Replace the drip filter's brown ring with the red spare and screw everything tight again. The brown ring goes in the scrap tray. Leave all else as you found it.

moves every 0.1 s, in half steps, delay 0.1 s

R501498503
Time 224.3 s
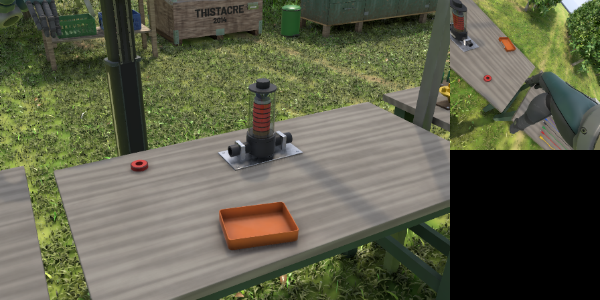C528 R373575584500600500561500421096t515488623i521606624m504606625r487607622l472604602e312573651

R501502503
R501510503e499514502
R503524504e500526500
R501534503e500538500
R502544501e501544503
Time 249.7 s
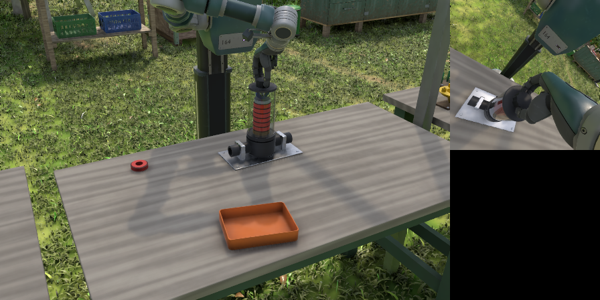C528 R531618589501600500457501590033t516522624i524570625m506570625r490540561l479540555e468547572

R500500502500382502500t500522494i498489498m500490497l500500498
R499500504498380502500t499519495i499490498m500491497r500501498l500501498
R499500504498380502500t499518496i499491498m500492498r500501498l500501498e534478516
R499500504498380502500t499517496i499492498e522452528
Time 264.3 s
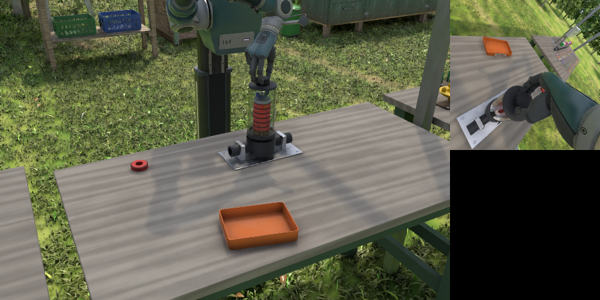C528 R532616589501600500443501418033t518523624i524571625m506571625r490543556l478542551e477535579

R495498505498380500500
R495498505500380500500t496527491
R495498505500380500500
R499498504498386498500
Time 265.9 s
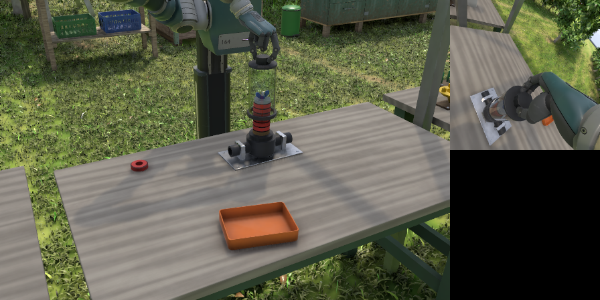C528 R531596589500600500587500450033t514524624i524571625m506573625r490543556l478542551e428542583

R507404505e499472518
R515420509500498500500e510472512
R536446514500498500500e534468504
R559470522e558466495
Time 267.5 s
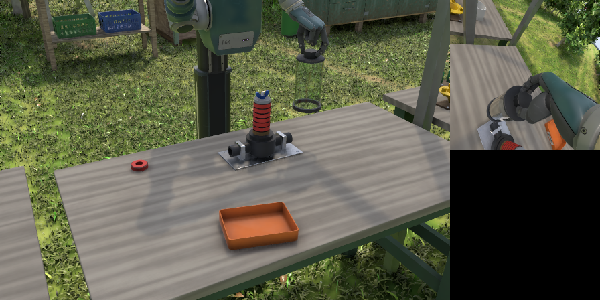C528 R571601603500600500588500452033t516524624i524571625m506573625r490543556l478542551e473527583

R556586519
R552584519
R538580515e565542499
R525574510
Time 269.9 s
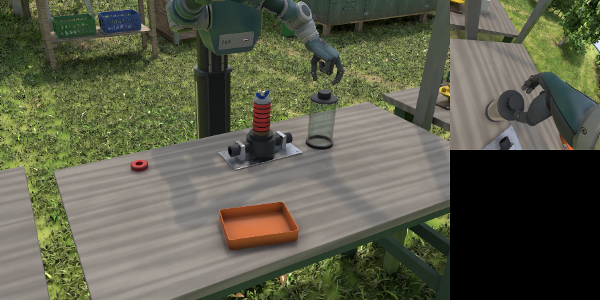C528 R585623608500600500588500452051t515514624i524580625m507580625r490541563l478540556e496540581

Rr500500502
R500500502l500500501
Rr500499501
R498500500r500499501
hold
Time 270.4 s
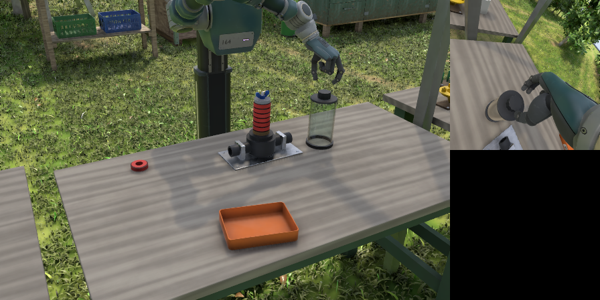C528 R585623608500600500588500452050t515514624i524579625m506579625r490541565l479539559e496540581

hold
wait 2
Rt499498501i499504501m499495498
Rt500490501i497513501m499479488
Rt500481500i495518500m499467469
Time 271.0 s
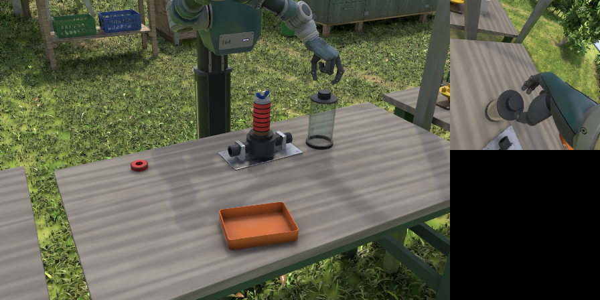C528 R584623607500600500588500452051t515512625i523582626m506576624r490540566l479539559e495540581

Rt500479499i494521498m500471460
Rt500483497i494515497m501485466
Rt500491498m501498482
Rm501499491
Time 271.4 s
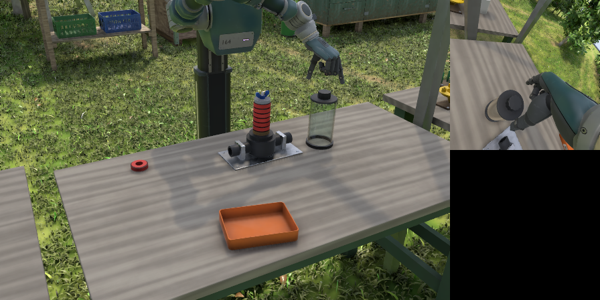C528 R584623607500600500588500452069t515490623i516605624m506543581r490540566l479539559e495540581

Rm500500495
hold
hold
R488500498500510500500t500505501i500499500
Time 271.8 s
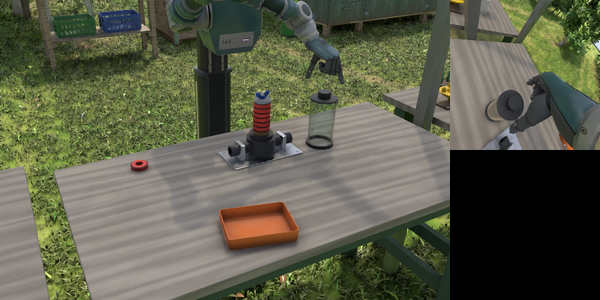C528 R584623607500600500588500452071t515488623i515604624m506544575r490540566l479539559e495540581

R475498494500522500500t500512501i500493501
R463498490500530500500t500516501i500489501
R459498489500536500500t500514501i500491500
R455498488500538500500t500513500
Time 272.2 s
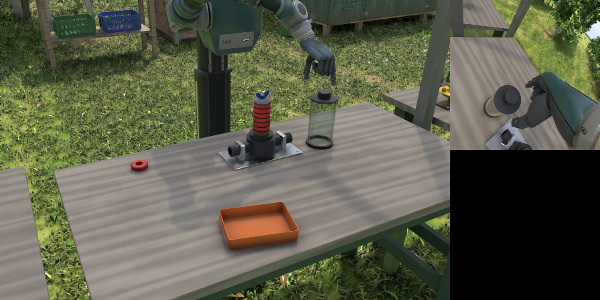C528 R579623605501600500579500438052t515501624i515593627m506544575r490540566l479539559e494539581

R455498488500538500500t500512500i500493499
R455498488500538502500t500505500i500490500
R455498488500540502500t500504500i500489500
R455498490500540502500t500503500i500496500
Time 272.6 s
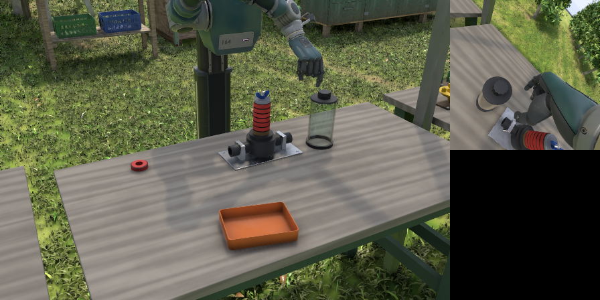C528 R570622603501600500561500421037t515513624i515585626m506544575r490540566l479539559e491536582

R455496490498538500500t500503500i500497500
R457496489498538500500i500496500e493484507
R457498489500538502500t501508499i501488498m500500497r500500498l500501499e493486507
R457498489500538502500t500502500i500497500m500500499r500501500l500501500e491490503
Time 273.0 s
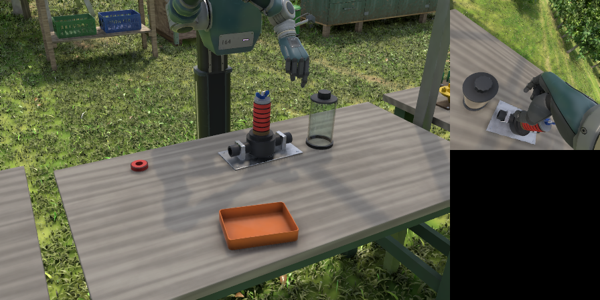C528 R560622599501600500533499406030t515515624i515578626m506544575r490540566l479539559e490534583

R455498488500538500500t500499500i500503500r500500501l500500501e490494500
R455498488500538500500i499506501m500500502r500500501e488494500
R455498488500538502500m500500501e488494500
R457498489500538502500
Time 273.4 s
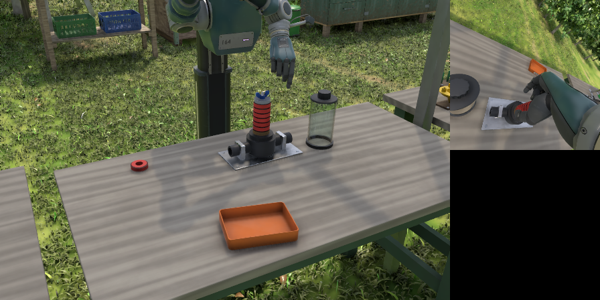C528 R550621596501600500505500400029t515516624i515578626m506544574r490540566l478539560e487532583

R457496489500538500500
R457496489500540500500
R455498488500538500500
R457498489500536502500
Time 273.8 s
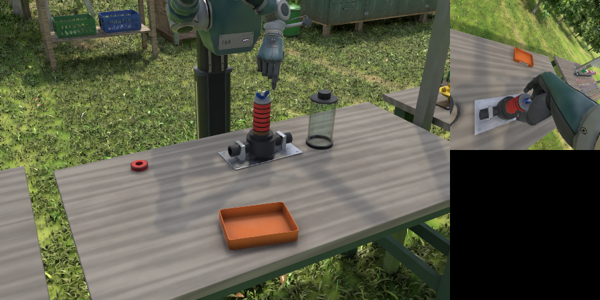C528 R541621593501600500477500403030t515516624i515578626m506544574r490540566l478539560e484531583

R461498491502534502500
R471498493500528500500
R480500497500520500500
R490498500
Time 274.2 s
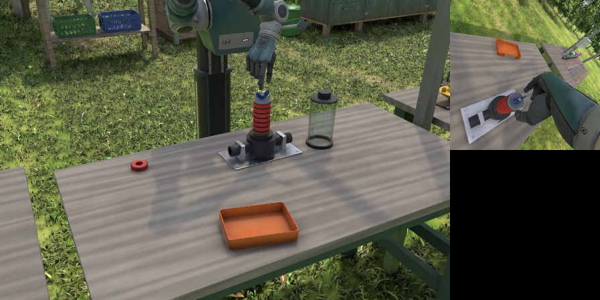C528 R533620591501600500456500410030t515516624i515578626m506544574r490540566l478539560e480531582

R498500502
R502500502500500500500
R502500502
R501500506
R498502522
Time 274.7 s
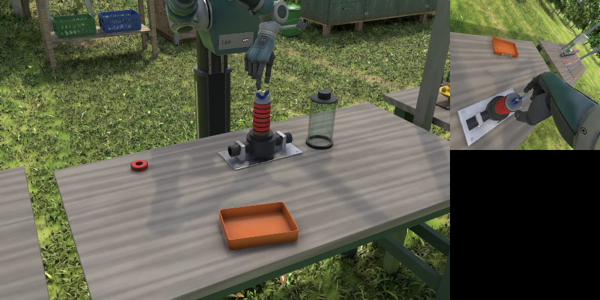C528 R532620591500600500453500412030t515516624i515578626m506544574r490540566l478539560e479531582

R495504540
R497504540
R497506530e519494509
R499512518e517498505
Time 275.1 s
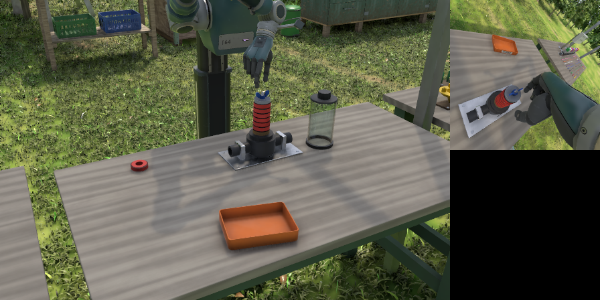C528 R531621597501600500453500412030t515516624i515578626m506544574r490540566l478539560e482531583

R500518510e514508498
R501526506
R500530502
R497520493
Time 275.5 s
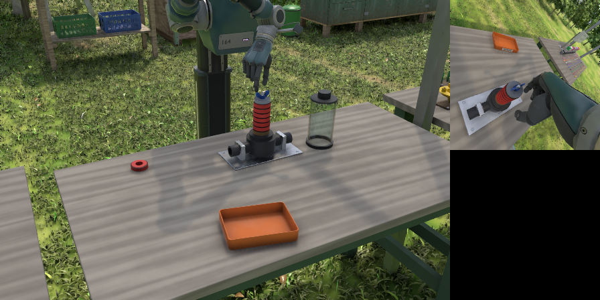C528 R531626599500600500453500412030t515516624i515578626m506544574r490540566l478539560e486532583

R497508483
R497500479
R502498478
R510498477i500503500
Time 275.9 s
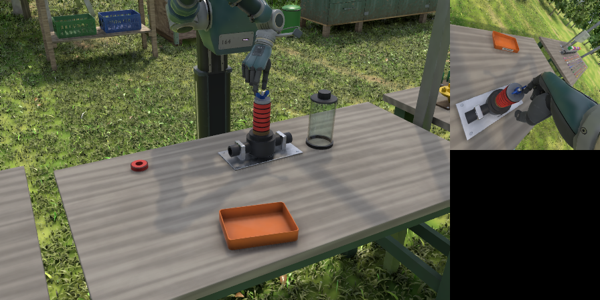C528 R530627595501600500453501412029t515516624i515575626m506544574r490540566l478539560e485533581

R518500479i500504500
R521500483
R522498489i501504500
R517498497
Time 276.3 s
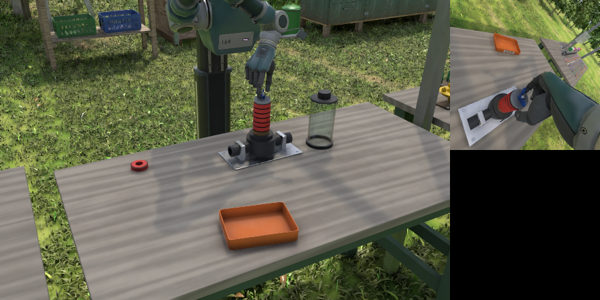C528 R533628591500600500453500412030t515516624i514578626m506544574r490540566l478539560e484534581

hold
hold
hold
R513500504i501499500
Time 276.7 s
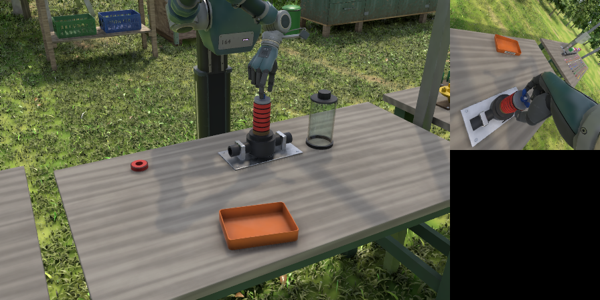C528 R535627591500600500453500412031t515515624i515581625m506544574r490540566l478539560e485535581

R525498508i500498499
R530498515
R525500522i500497500
R515500529i501496500
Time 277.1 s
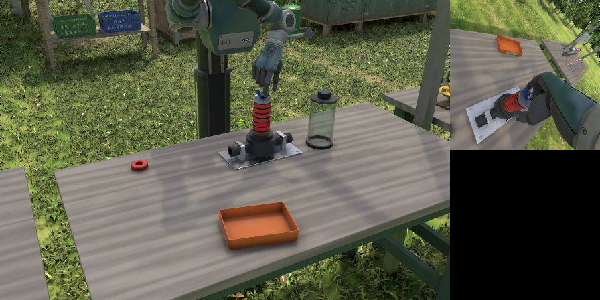C528 R539627592500600500453500412032t515515624i515581625m506544574r490540566l478539560e489535582

R507498534i501495500
R491500539i501494500
R477500541i500493500
R461500526i500493500e487488504
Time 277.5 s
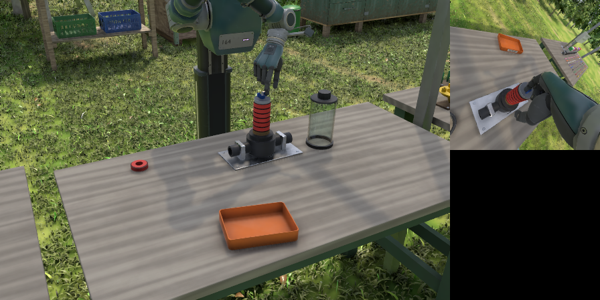C528 R539627599501600500453500412032t515515624i516581625m506544574r490540566l478539560e493535583

R453500504i499495500
R457500479500502502500
R472500461i499502500
R498500453i499504500
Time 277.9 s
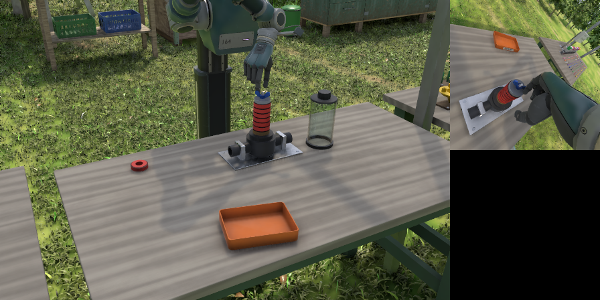C528 R531627598500600500453500412027t515515624i516571625m506544574r490540566l478539560e488533583

R521500457i499506500
R540498476i499506500
R551498498i499506501
R547498524
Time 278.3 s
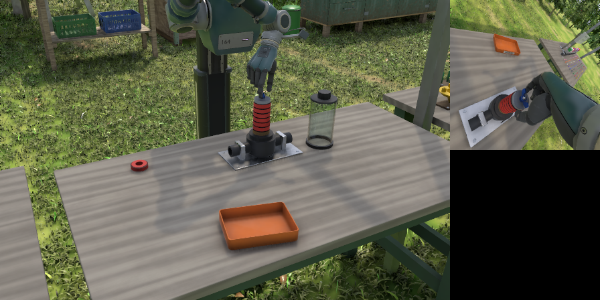C528 R535627591500600500453500412030t515516624i514578625m506544574r490540566l478539560e485534581

R532500542i501501500
R506500550i502498500
R482500548i502495500
R464498533i501493500
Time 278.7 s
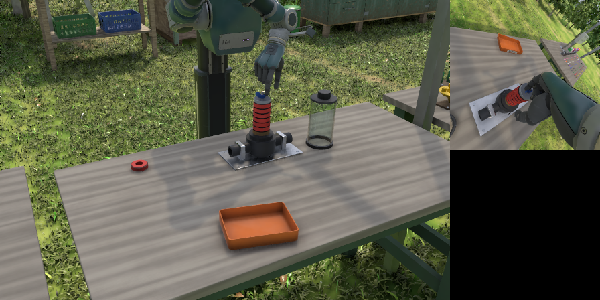C528 R540627598500600499453500412034t515515624i516585626m506544574r490540566l478539560e493535583

R451500514i499492500
R451500488i498495499
R463500467e451494488
R488500453e461498489
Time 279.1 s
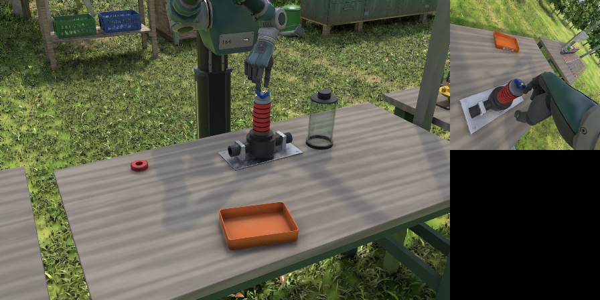C528 R531627599500600500453500412028t515515624i516573625m506544574r490540566l478539560e489534582

R512500453i499505500e479504490
R536500469i499506501
R548498490500500500500i500506501
R548498514i500504501
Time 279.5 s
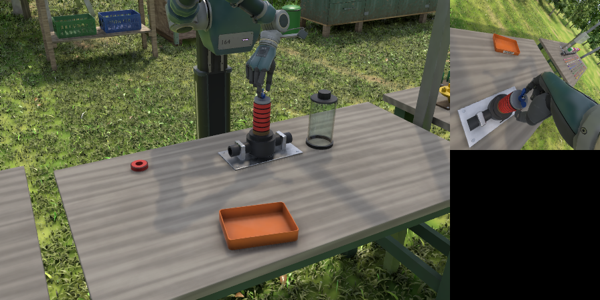C528 R534627591500600500453500412030t515515624i514578625m506544574r490540566l478539560e484534581

R539498535
R516500547
R493500552i502496500
R469500539i501494499
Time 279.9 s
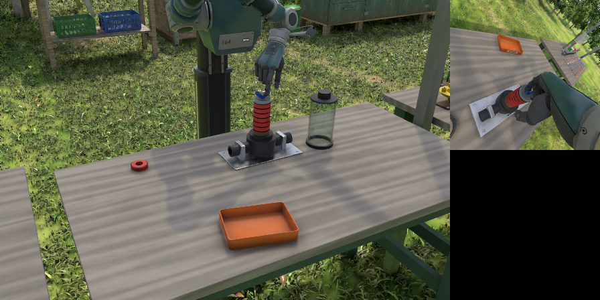C528 R540627597500600500453500412033t515516624i514584626m506544574r490540566l478539560e493535583

R454500523i501492499
R450500498i499494499
R458500475
R479500456e457498489
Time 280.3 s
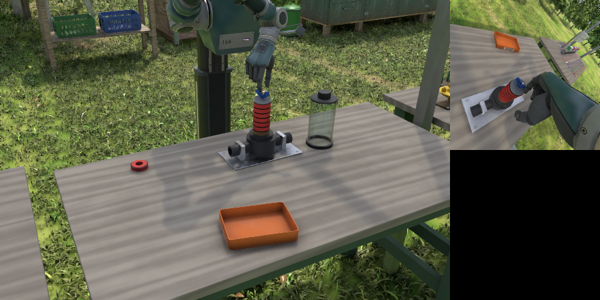C528 R532627600500600500453500412028t515515624i516574625m506544574r490540566l478539560e489533583

R502500452i499504501
R529498462i499505501
R546498481i499505501
R550498506i500504500
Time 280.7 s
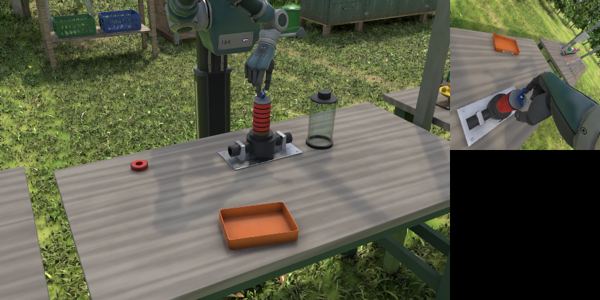C528 R533626591500600500453500412029t515515624i514576625m506544574r490540566l478539560e484534581

R544500528i500502500
R525500545
R502500551i501497500
R476500545i501495500
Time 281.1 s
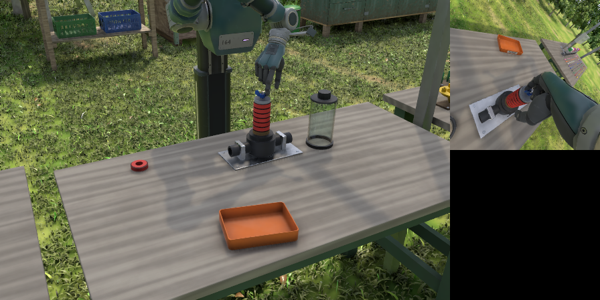C528 R540626596500600500453500412033t515515624i514584625m506544574r490540566l478539560e492535583

R459500530i501494500
R450500506i500494500
R452498482i499497500
R470500462e455496488
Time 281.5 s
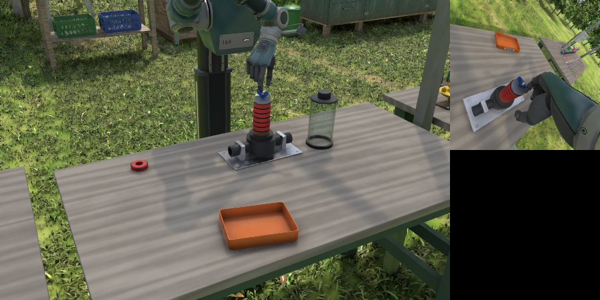C528 R533626600500600500453500411029t515515624i516575625m506544574r490540566l478539560e490534583

R494500452i499503500
R521500457i499504500
R541500472i500504500
R549500498i500502500
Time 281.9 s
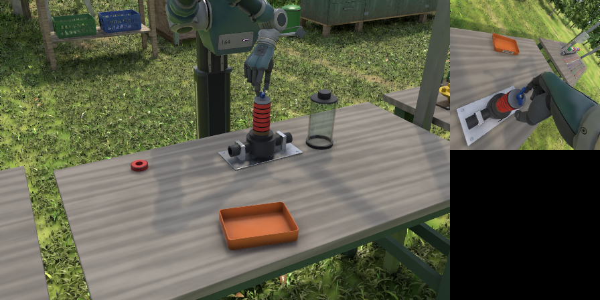C528 R533626591500600500453500412030t515515624i515577625m506544574r490540566l478539560e483534581

R545498522
R530498539
R510500548
R484500546
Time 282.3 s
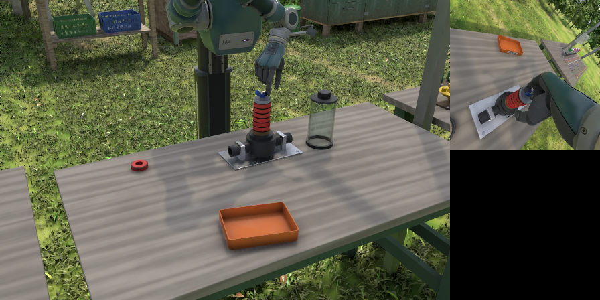C528 R540626596500600500453500412030t515515624i515578625m506544574r490540566l478539560e491535583

R464500534
R453500512
R455500490
R469500468e455494488
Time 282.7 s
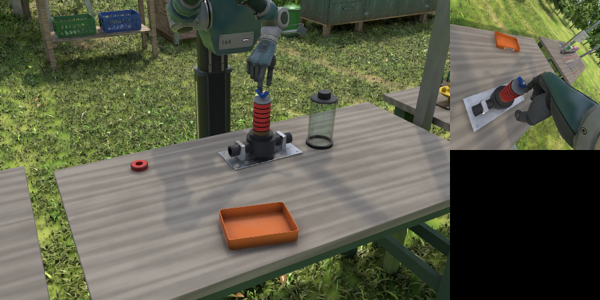C528 R533626601500600500453500412030t515515624i515578625m506544574r490540566l478539560e490534583

R485500457
R506498463
R520498475
R529498485
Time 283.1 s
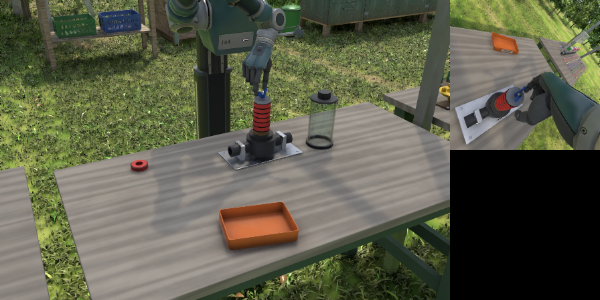C528 R531626592500600500453500412030t515515624i515578625m506544574r490540566l478539560e483533581

R530500493
R530500503
R529500509
R519500509
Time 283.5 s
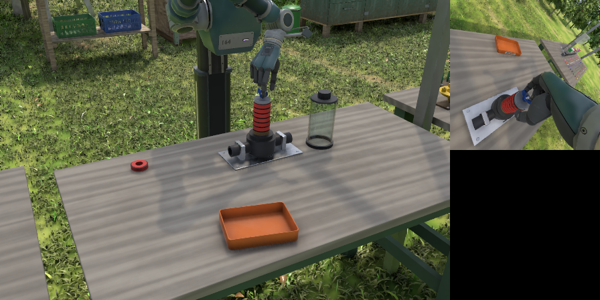C528 R537626591500600500453500412030t515515624i515578625m506544574r490540566l478539560e486535581

hold
hold
hold
R487502496t500505500i500495500
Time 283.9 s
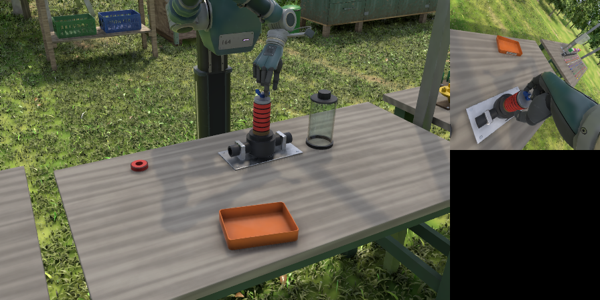C528 R538626592500600500453500412030t515515624i515578625m506544574r490540566l478539560e488535582

R471504491
R465506490t500505500i500495500
R469506493t500504500i500495500
R482504497t500504500i500495500
